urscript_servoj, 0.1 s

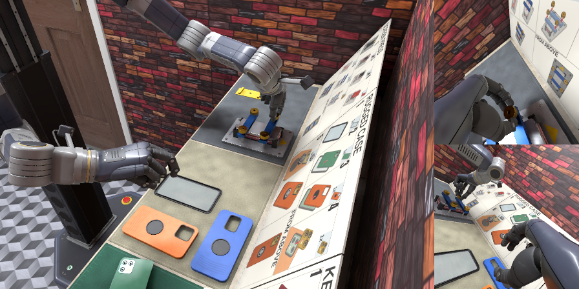R joints 55 -6 -33 117 57 -77 -61, 437 -140 142, 39 35 -85, 63 56 53, 37, tips 15 20 125, 24 73 125, 6 73 125, -10 40 66, -21 39 59. L joints 19 52 -57 62 7 -112 112, 560 264 68, 0 0 -100, 4 -100 0, 19, tips 16 -29 124, 23 -63 125, 6 -62 125, -10 -40 65, -22 -39 58. Torso joints 608. Base. Camera 755 -508 635, -34 67 -66, 90 42 -3
servoj([0.9666, -0.1105, -0.5712, 2.0338, 1.0000, -1.3424, -1.0630]) # right
rq_move(156) # right
set_thumb([0.015, 0.020, 0.125]) # right
set_index([0.024, 0.073, 0.125]) # right
set_middle([0.006, 0.073, 0.125]) # right
set_ring([-0.010, 0.040, 0.066]) # right
set_little([-0.021, 0.039, 0.059]) # right
servoj([0.3388, 0.9055, -0.9869, 1.0769, 0.1228, -1.9521, 1.9551]) # left
rq_move(206) # left
set_thumb([0.016, -0.029, 0.124]) # left
set_index([0.023, -0.063, 0.125]) # left
set_middle([0.006, -0.062, 0.125]) # left
set_ring([-0.010, -0.040, 0.065]) # left
set_little([-0.022, -0.039, 0.058]) # left
set_torso([0.608])
set_base([0.000, 0.000, 0.0000])

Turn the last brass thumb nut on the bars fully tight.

servoj([0.9661, -0.1116, -0.5715, 2.0351, 0.9988, -1.3421, -1.0628]) # right
set_ring([-0.010, 0.041, 0.066]) # right
servoj([0.3792, 0.8877, -1.0203, 1.1369, 0.1113, -1.9210, 1.8806]) # left
rq_move(248) # left
set_thumb([0.018, -0.057, 0.114]) # left
set_index([0.022, -0.052, 0.121]) # left
set_middle([0.005, -0.049, 0.119]) # left
set_ring([-0.010, -0.040, 0.062]) # left
set_little([-0.020, -0.039, 0.056]) # left
